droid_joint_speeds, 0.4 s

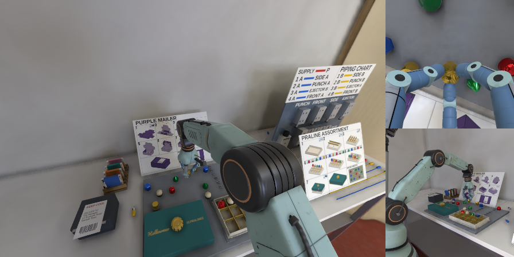R joints -23 35 66 -4 69 -83, 543 233 929, -1 0 -100, -30 95 0, 19, tips 0 -16 146, 15 9 147, -16 9 146. Torso joints 187. Base. Camera 68 211 1460, 86 0 -51, 0 -100 0

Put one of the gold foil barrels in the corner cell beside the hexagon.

[0.31, -0.39, 0.57, 0.05, -0.20, -0.31, 0.97, 0.000, 0.000, 0.000, 0.000, 0.000, 0.000, 0.000, 0.000, 0.000, 0.000, 0.000, 0.000, 0.000]
